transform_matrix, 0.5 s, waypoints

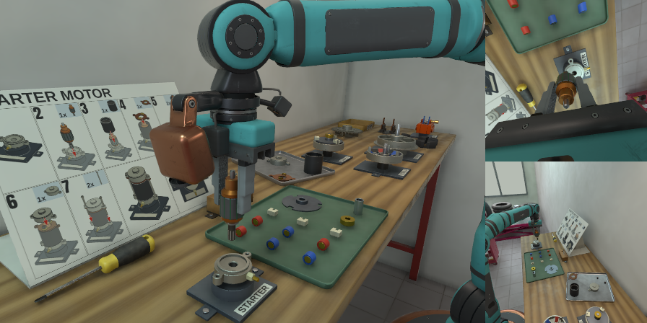R 562 402 140, 0 -1 -100, -94 34 0, 36. Camera 387 825 339, 34 -90 -29, -93 -36 3
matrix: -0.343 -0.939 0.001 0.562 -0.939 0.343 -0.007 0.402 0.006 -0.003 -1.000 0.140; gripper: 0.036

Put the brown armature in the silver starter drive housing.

matrix: -0.344 -0.939 -0.001 0.550 -0.939 0.344 -0.001 0.425 0.002 0.001 -1.000 0.129; gripper: 0.030
